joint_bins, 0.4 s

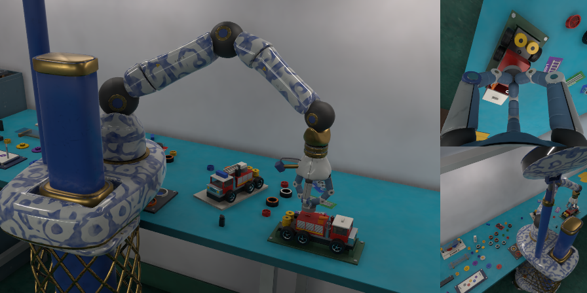R joints 64 56 -40 80 39 58 -107, 82 -549 109, 0 1 -100, 100 -10 0, 6, tips 0 -11 133, 10 6 133, -9 5 132. Torso joints 587. Base. Camera -1096 -694 757, 87 30 -39, 33 -94 2

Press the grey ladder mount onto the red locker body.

128 128 128 129 128 126 127 0 128 128 128 128 128 128 128 128 128 128 128 128 128
